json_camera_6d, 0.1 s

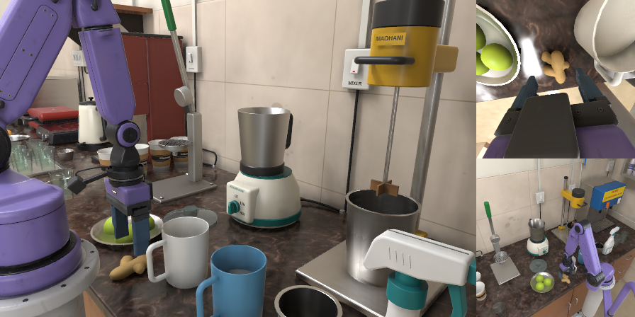R -213 162 703, -1 96 27, 67 21 -72, 81. Camera 1236, 1 -96 -27
{"arm": {"position": [-0.213, 0.162, 0.703], "rotation": [0.746, -0.169, 0.644, 0.666, 0.206, -0.717], "gripper": 0.081}}

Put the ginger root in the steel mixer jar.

{"arm": {"position": [-0.214, 0.175, 0.706], "rotation": [0.740, -0.171, 0.650, 0.672, 0.205, -0.711], "gripper": 0.078}}
